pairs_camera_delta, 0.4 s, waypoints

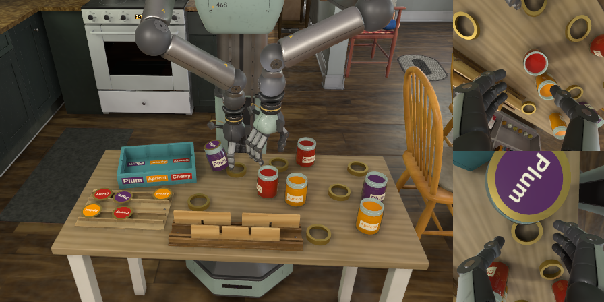R 29 19 1495, 2 82 57, 22 -56 80, 84, tips 0 -51 145, 23 50 147, 0 50 147, -23 50 147. L 130 4 1297, 2 83 55, 84 -32 45, 75, tips 0 47 145, 23 -46 147, 0 -46 147, -23 -45 147. Base. Camera 1703, -2 -84 -55

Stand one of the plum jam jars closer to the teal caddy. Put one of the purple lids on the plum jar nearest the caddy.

R: position x=+7 y=+1 z=-3 rotation rx=+0.0 ry=+0.0 rz=+0.1 grip=+1 thumb thumb_x=+0 thumb_y=+0 thumb_z=+0 index index_x=+0 index_y=+1 index_z=+0 middle middle_x=+0 middle_y=+0 middle_z=+0 ring ring_x=+0 ring_y=+1 ring_z=+0 | L: position x=+0 y=+0 z=+0 grip=-1 thumb thumb_x=+0 thumb_y=+0 thumb_z=+0 index index_x=+0 index_y=+0 index_z=+0 middle middle_x=+0 middle_y=-1 middle_z=-1 ring ring_x=+0 ring_y=-1 ring_z=+0 | base forward=+0 left=+0 turn_left=+0.0
